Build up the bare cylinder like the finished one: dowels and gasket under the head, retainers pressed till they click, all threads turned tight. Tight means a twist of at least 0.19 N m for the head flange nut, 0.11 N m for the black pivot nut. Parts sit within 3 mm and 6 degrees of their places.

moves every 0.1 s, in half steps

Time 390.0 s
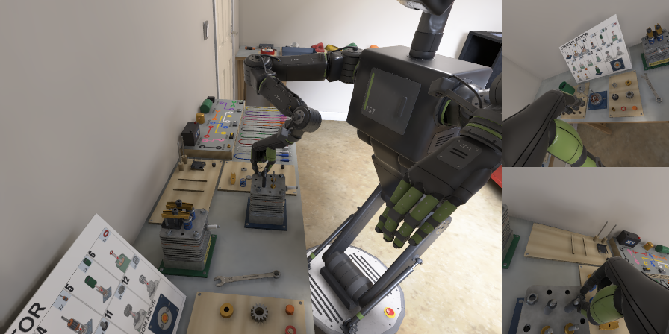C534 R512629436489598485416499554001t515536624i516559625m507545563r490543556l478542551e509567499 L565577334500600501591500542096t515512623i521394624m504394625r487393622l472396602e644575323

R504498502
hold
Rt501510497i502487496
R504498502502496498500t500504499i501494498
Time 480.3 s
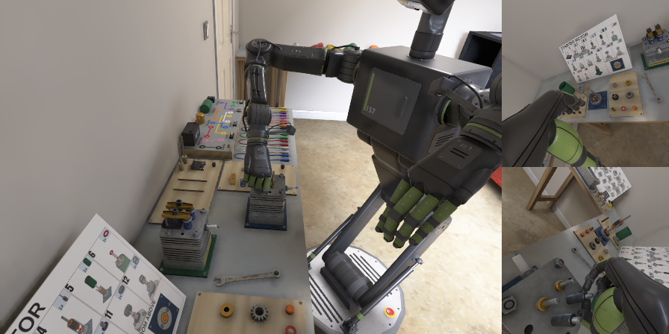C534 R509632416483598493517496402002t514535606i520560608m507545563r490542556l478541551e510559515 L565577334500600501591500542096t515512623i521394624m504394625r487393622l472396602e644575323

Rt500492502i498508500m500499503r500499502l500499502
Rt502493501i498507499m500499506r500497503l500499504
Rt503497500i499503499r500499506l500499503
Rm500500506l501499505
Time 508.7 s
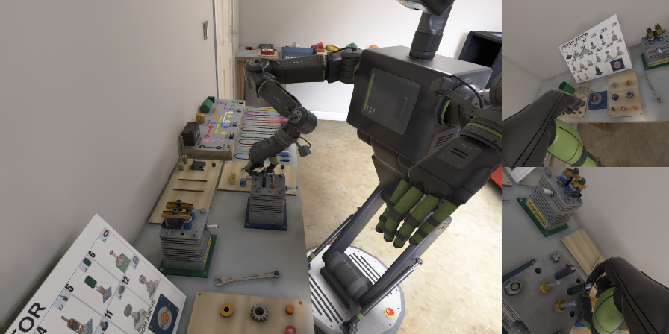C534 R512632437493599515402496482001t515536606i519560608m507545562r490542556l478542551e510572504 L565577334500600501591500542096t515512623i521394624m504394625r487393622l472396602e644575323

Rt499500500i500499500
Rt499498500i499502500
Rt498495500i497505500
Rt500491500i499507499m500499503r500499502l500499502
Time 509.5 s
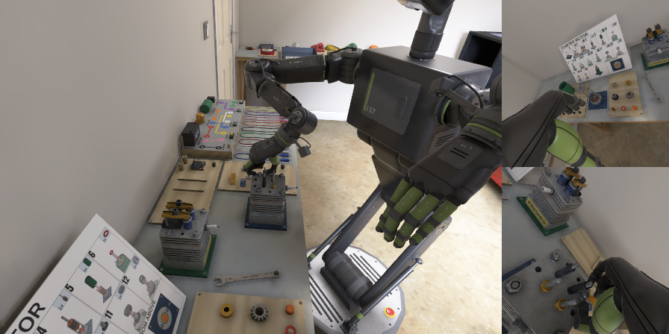C534 R512633437494599516402496483012t516528606i517567608m507543570r490540561l478540555e510572504 L565577334500600501591500542096t515512623i521394624m504394625r487393622l472396602e644575323

Ri500499500r500500502l501499503
Rm500501502r500500502
Rr500500502l500500502
Rr500500502
Rm500500501r500500502l500500501
hold
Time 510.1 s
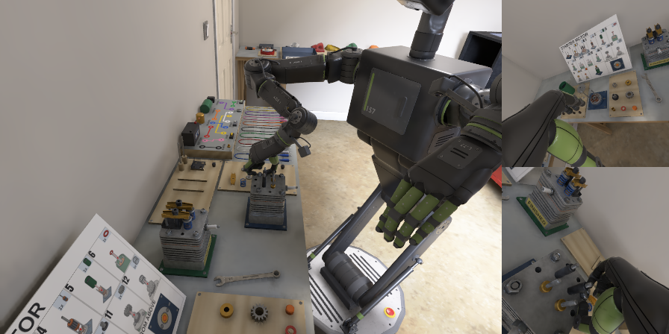C534 R512633437493599516402496483012t517528606i517566608m506543574r490540565l478538559e510572504 L565577334500600501591500542096t515512623i521394624m504394625r487393622l472396602e644575323

R500500502500488500500
R500500502500466500500
R500498504500454500500
R502498504500458500500e503482540
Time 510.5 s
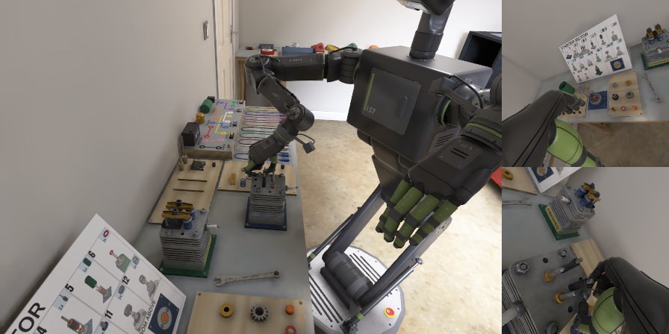C534 R511633437489598514409496459012t517528606i517566608m506543574r490540566l478538559e510571510 L565577334500600501591500542096t515512623i521394624m504394625r487393622l472396602e644575323

R502498504498472500500
R500498502498488500500
hold
hold
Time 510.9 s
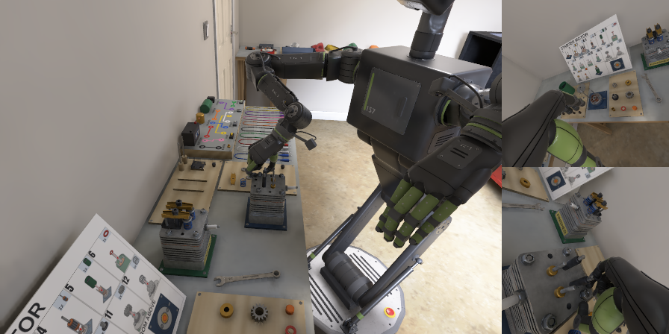C534 R511633437488598513413496451012t517528606i517566608m506543574r490540566l478538559e510569514 L565577334500600501591500542096t515512623i521394624m504394625r487393622l472396602e644575323

hold
Rt501505500i501495500
hold
Ri500495500
Ri500495500
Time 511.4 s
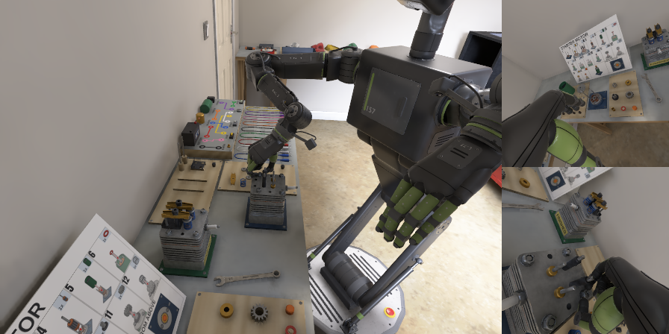C534 R511633437488599512413496451005t518532606i518561608m506543574r490540566l478538559e510569514 L565577334500600501591500542096t515512623i521394624m504394625r487393622l472396602e644575323

Ri500495500
Rt500501500i500499500
Rt500503500i500501499
Rt500504500
hold
Rt500503498i501495498
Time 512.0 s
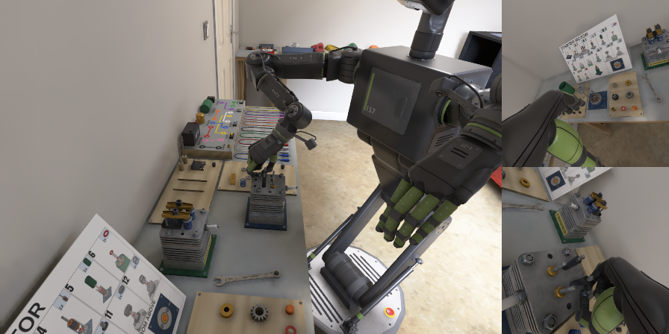C534 R511633437488599512413496451001t518536606i518560607m506543574r490540566l478539559e510569514 L565577334500600501591500542096t515512623i521394624m504394625r487393622l472396602e644575323

Rt501513492i503485492m500500497r500501498l501501498
Rt503521485i505477485r500500497
Rt504524482i506476482m500500497l501501497
Rt504525482i506475482m500500497r500500497
R502498502500508500500m500500497r500500497l500500498
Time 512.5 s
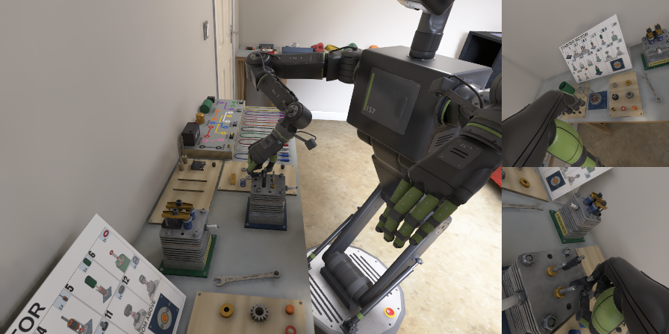C534 R511633437488599513413496452000t518536606i518560608m506544570r490540562l479540556e510569514 L565577334500600501591500542096t515512623i521394624m504394625r487393622l472396602e644575323

R502498502500522500500t504525481i506475481m500500497r500500497l500500498
R502500502500532500500m500500497r500500497l500500498
R502500504500538500500
R502500504500538500500m500500497r500501497l500501498
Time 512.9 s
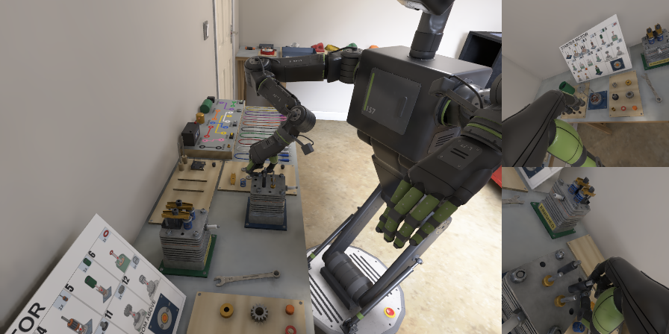C534 R512633437492599515404496474000t516537607i518560608m507544567r490540559l479540554e510571508 L565577334500600501591500542096t515512623i521394624m504394625r487393622l472396602e644575323

R502500504500538500500e497508466
R502500504500538500500m500500497l500501498e497498464
R502500506500536500500e499492462
R502500506500528500500t508525480m500501498r499501499l500501499
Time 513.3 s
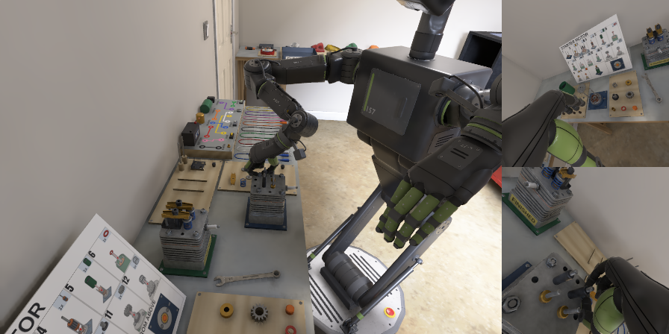C534 R512633437496599516400496499001t514536607i519560608m507544564r490541557l478541552e509571500 L565577334500600501591500542096t515512623i521394624m504394625r487393622l472396602e644575323

R502498506500516500500
Re500496494
Rt509526479m500501500r500502499
hold
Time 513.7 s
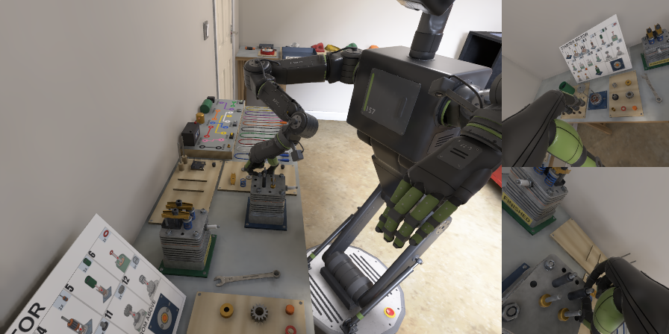C534 R512633437497599516400496504002t513536607i519560608m507545563r490543556l478542551e509571498 L565577334500600501591500542096t515512623i521394624m504394625r487393622l472396602e644575323

Rt505515491i502485492r500501500
Rt500499500i500499500m500499500r500499500e500490494
Rt499498500i499502500
Rt499495500i499504500r500499500
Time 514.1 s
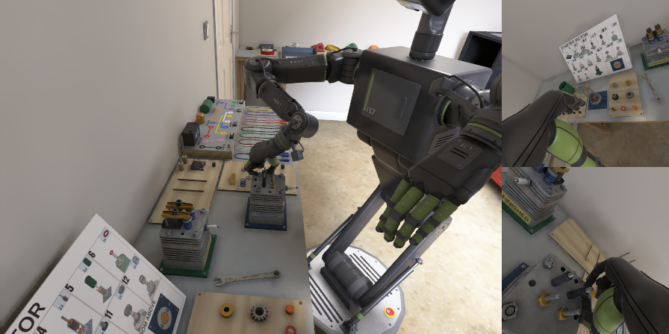C534 R512633437497599516400496504003t513535607i519561608m507544563r490542556l478542551e509570498 L565577334500600501591500542096t515512623i521394624m504394625r487393622l472396602e644575323

Rt501491501i499508499m500499503r500499502l500499501
Rt502492501i498507499m500500506r500497503l500500503
Rt503496500i498502500m500500506r500499506l500499504
Rt503499499i499499500m500500506
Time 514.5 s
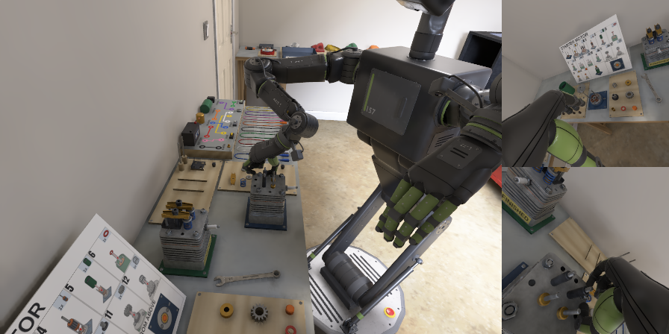C534 R512633437497599516400496504014t515527607i517568608m507544569r490540561l478541554e509570498 L565577334500600501591500542096t515512623i521394624m504394625r487393622l472396602e644575323

Rm500500505r500500503l501498505
Rm500500504r500500502l501498503e500486494
Rm500500503r500500502l501499503
Rr500500502
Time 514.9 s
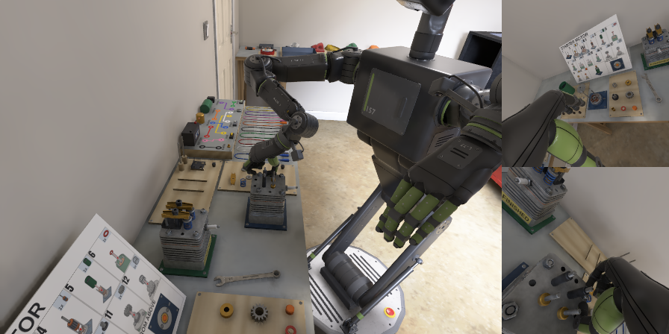C534 R512633437497599516400496504013t517527606i517566608m507544574r490540564l479539559e509568497 L565577334500600501591500542096t515512623i521394624m504394625r487393622l472396602e644575323

Rr500500502l500500502
Rr500500502l500500501
hold
R500498504500476500500
R500500504500434500500e500474554
R500498504500406500500
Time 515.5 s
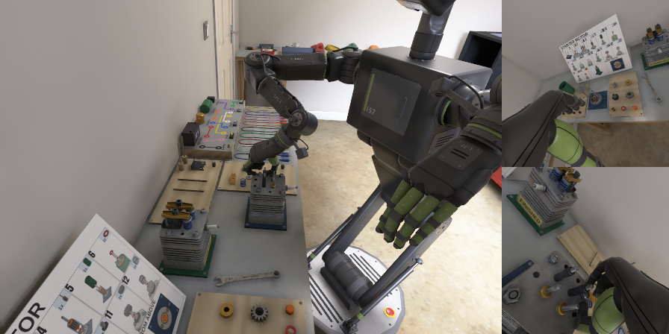C534 R512633437493599516402496482013t517527606i517566608m507544574r490540566l479539560e509565502 L565577334500600501591500542096t515512623i521394624m504394625r487393622l472396602e644575323

R500498504500396500500
R500498504500396500500e519474605
R500498502500396500500
R498498502498402500500e526466577
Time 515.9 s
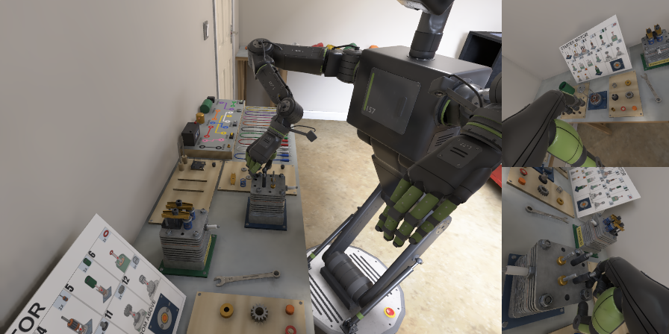C534 R511633437483598508443497418013t517527606i517566608m507544574r490540566l479539560e513559524 L565577335500600501591500542096t515512623i521394624m504394625r487393622l472396602e644575323

R498498502498418498500
R500496500498444500500
R500496500498474500500
hold
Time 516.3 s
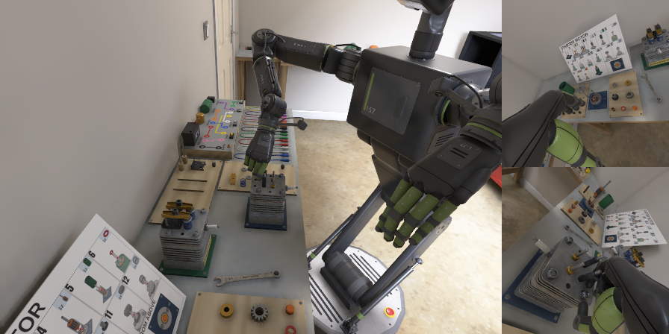C534 R511633437482598499483496402013t517527606i517566608m507544574r490540566l479539560e515553530 L565577334500600501591500542096t515512623i521394624m504394625r487393622l472396602e644575323

hold
hold
Rt501505500i501495500
hold
R500500502i500495500
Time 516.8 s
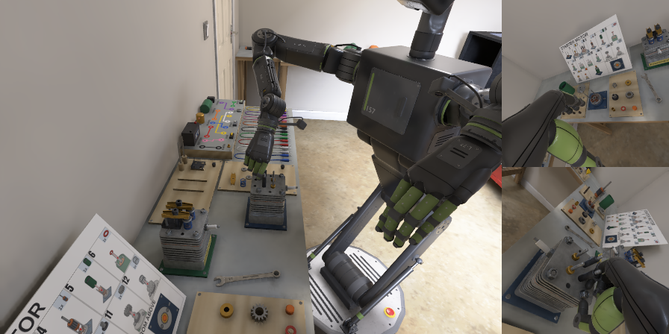C534 R511633437482598499483496402008t518530607i518563608m507544574r490540566l479539560e515553530 L565577335500600501591500542096t515512623i521394624m504394625r487393622l472396602e644575323

R500500502500504500500t500502500i500495500
R502498502500516500500i500495500
R502498502500528500500t500502500i500499500
R502500504500536500500t500503500i500501500
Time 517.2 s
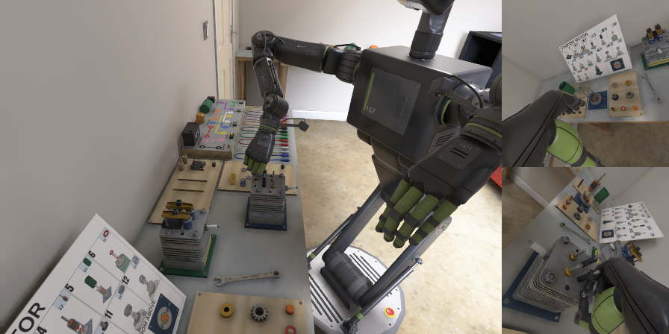C534 R511633437482598501472496404004t518533607i518560608m507544574r490540566l479539560e515556530 L565577334500600501591500542096t515512623i521394624m504394625r487393622l472396602e644575323

R502500504500538500500t500504500
R500498502500538500500t500504497i501493497
R500498502500536502500t502516490i504481489m500500497r500500497l500500498e489506472
R500498502500536502500t504525481i506473480l501500497
